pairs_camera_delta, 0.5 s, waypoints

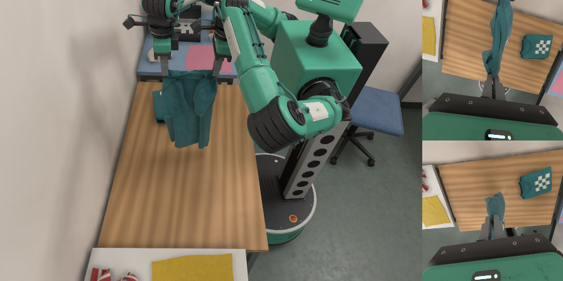R -144 -220 880, -6 66 75, -9 -75 65, 7. L 15 -222 903, -20 66 72, -8 -75 66, 4. Base. Camera 999, 5 -65 -76

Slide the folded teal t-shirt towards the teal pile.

R: position x=+0 y=-1 z=+1 rotation rx=+0.0 ry=+0.0 rz=+0.1 grip=-1 | L: position x=+0 y=-1 z=+1 rotation rx=-0.1 ry=+0.1 rz=+0.0 grip=-4 | base forward=+0 left=+0 turn_left=+0.0
